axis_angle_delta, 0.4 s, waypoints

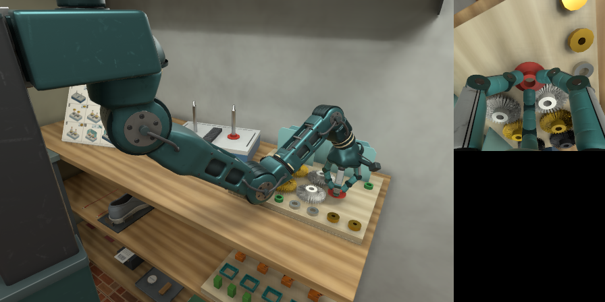R 618 -141 876, 0 0 -100, -79 61 0, 21, tips 0 -19 151, 17 10 151, -16 9 151. Base. Camera -101 -460 1366, 58 68 -45, 76 -65 0

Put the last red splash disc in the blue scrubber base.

position: 2.1 7.7 13.8; rotation: -0.01 -0.01 1.00 11.8; gripper: 0.6; thumb: 0.0 1.4 -0.7; index: -2.0 -1.2 -1.2; middle: 2.0 -1.2 -1.2
base: 0.0 0.0 0.0
